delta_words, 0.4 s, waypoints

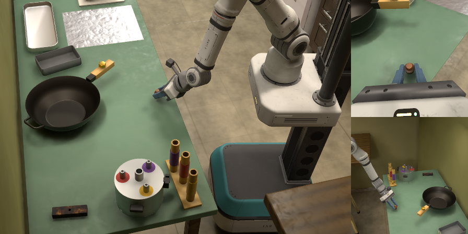R -8 1213 1277, -62 71 34, 47 -1 88, 26. Camera 1250, 3 72 69, 100 -5 0

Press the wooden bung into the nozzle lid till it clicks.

R left 2 up 10 near 25 tipnear 13 tipright 24 close 26
